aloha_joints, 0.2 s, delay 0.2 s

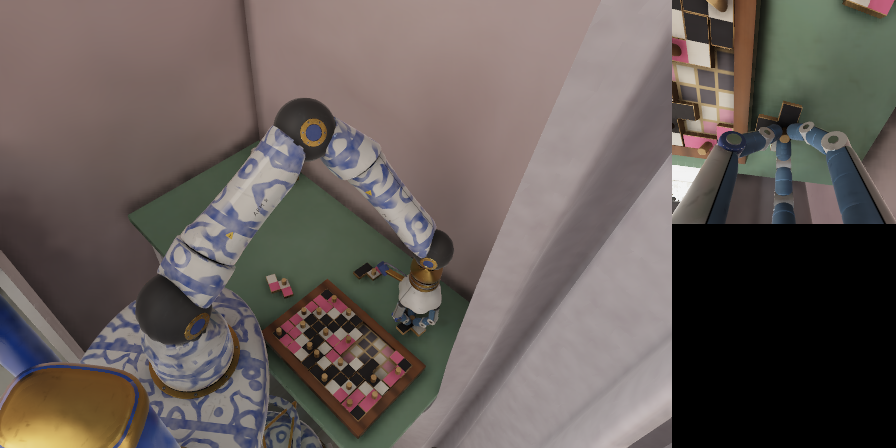R joints 33 53 -43 106 52 43 -46, 252 -409 813, 0 0 -100, 51 -86 0, 7, tips 0 -11 146, 11 6 146, -10 5 146. Torso joints 545. Base. Camera -306 -266 1784, 64 4 -77, 10 -99 3
[0.568, 0.922, -0.742, 1.857, 0.914, 0.747, -0.802, 0.05, 0.000, -0.011, 0.146, 0.011, 0.006, 0.146, -0.010, 0.005, 0.146, 0.545, 0.000, 0.000, 0.000]

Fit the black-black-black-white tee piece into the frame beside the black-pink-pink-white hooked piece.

[0.479, 0.762, -0.770, 2.112, 0.911, 0.645, -0.904, 0.00, 0.000, -0.003, 0.142, 0.001, 0.001, 0.141, 0.001, 0.000, 0.141, 0.545, 0.000, 0.000, 0.000]
